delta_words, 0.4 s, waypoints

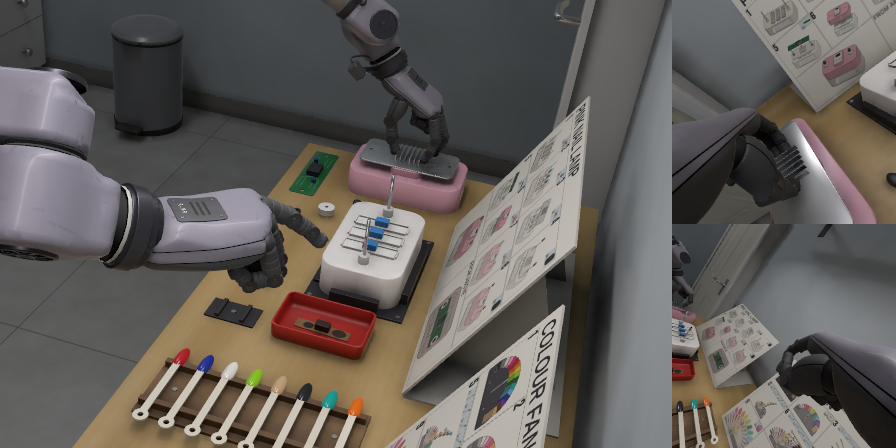R -19 467 636, 44 88 21, 79 -48 38, 0, tips 32 78 95, 26 110 122, 5 41 64, -11 37 59, -27 36 54. L 193 686 1344, 0 100 0, -96 0 29, 36, tips 15 -21 124, 23 -72 125, 5 -73 125, -12 -41 58, -27 -38 54. Base. Camera 759, 5 53 85, 100 -10 0

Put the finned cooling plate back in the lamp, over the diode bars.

R right 0t500501500i500500500m500500500r500500500l500500500 L left 3 up 27 near 11 cw 4 close 14t503471492i499514497m500515495r500499498l500499497 B500500500
